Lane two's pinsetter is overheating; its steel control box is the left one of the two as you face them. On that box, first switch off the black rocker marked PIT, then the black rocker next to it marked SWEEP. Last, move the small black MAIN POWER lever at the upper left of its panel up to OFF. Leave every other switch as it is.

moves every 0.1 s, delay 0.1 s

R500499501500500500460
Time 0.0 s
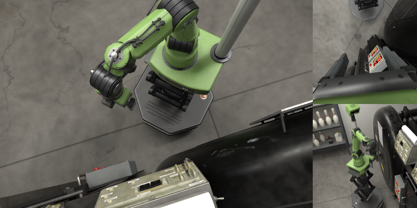C578 R466739303500600500588500453094e512669347

R502495496497498500460
R506490489492495501460
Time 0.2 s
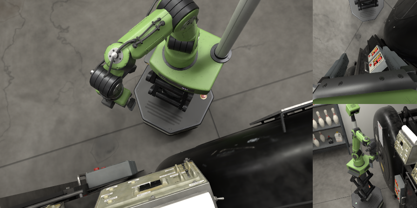C578 R466738303500600500589500454094e512669347

R509485482488493501500
R511481477486491501460
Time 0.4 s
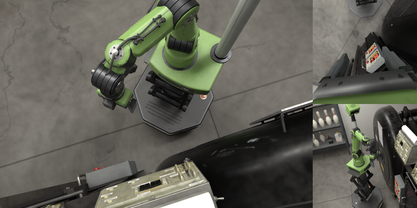C578 R468736299499600493591498458083e513669349

R511479475485491501460
R512479474484490501460
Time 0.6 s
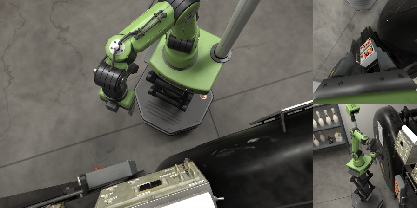C578 R470732294499598482593495465054e513668351

R512479474483490501460
R513479474484490501467
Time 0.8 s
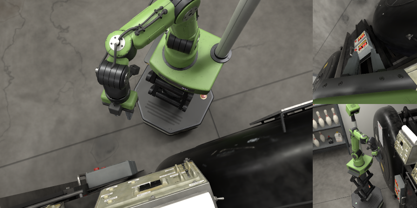C578 R472727288500596471596492473026e513668352

R513479474484490501500
R512479474484490501500
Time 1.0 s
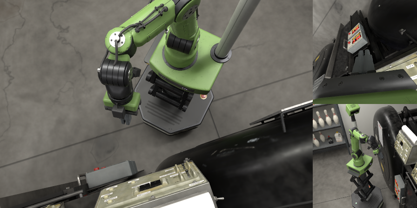C578 R475723282501591460598490481000e513668353

R512478475484490501500
R513477475484490501500
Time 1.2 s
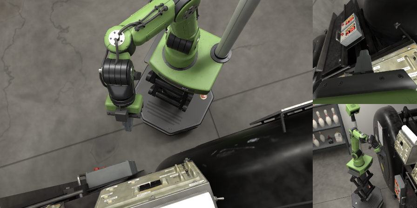C578 R478719276504586449599490490000e513668353

R513478475484490501500
R513478475484490501500
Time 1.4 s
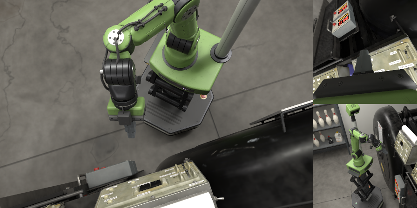C578 R481714270507580440599490498000e513668353

R513477476483490501500
R513477476483490501500
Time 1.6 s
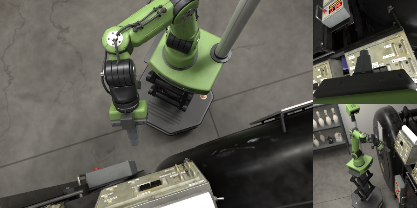C578 R483709264511572432599491507000e512668352

R513477476484490501500
R513477476484491501500
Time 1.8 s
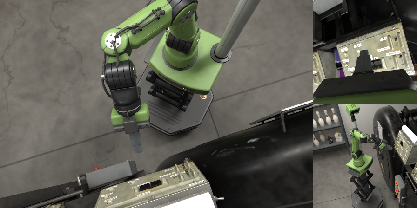C578 R486704258516563424599494515000e511668351

R512479479486492501500
R510483484488493501500
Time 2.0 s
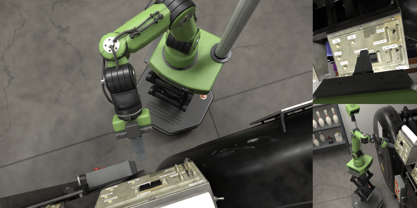C578 R489700253521554419597497523000e510669349

R506488491492495500500
R502494498
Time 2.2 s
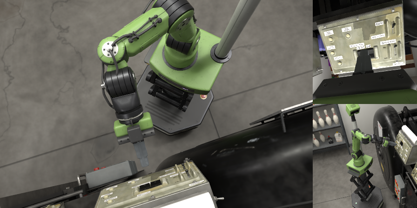C578 R491697249524548416596500528000e509669347

hold
R500499502
